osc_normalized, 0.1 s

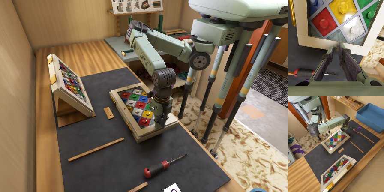R 577 180 67, -1 1 -100, -98 -19 1, 15. Base. Camera 887 592 622, -38 -69 -61, -89 46 3

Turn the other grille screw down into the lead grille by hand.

[0.000, 0.000, 0.000, -0.006, -0.008, 0.096, 0.76, 0.000, 0.000, 0.000]
